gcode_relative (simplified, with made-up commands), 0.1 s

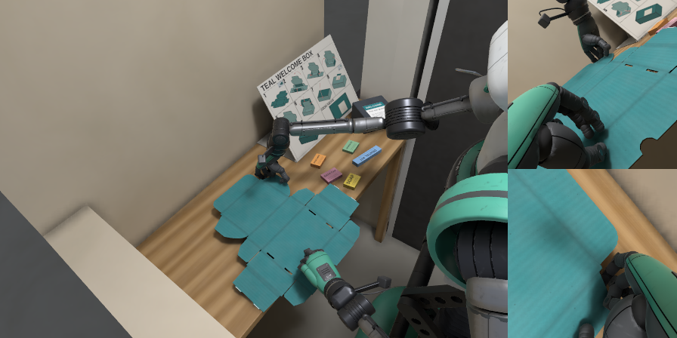R 595 -67 26, -35 -1 -94, 94 4 -35, 29, tips 16 17 107, 16 77 107, 6 44 74, -10 40 66, -21 39 60. L 350 134 12, 45 -28 -85, -73 43 -53, 11, tips 15 -34 124, 24 -61 126, 6 -60 125, -10 -40 66, -21 -39 60. Base. Camera 108 590 910, 47 -54 -70, -82 -55 -13

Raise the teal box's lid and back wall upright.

T1 G91 G1 X-3.1 Y0.5 Z-0.3
T2 G91 G1 X2.9 Y-0.6 Z9.9 A0.0 B0.0 C0.0 S15.1
